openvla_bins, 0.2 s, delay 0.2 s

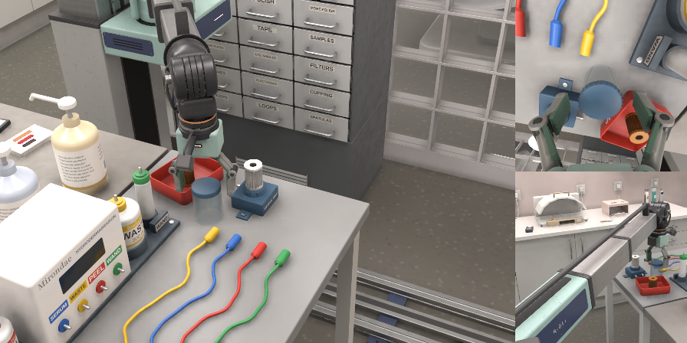R -95 30 1234, 4 81 58, -99 -6 15, 82. Camera 812, -4 -81 -59

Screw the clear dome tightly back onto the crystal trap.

128 128 128 128 128 128 219
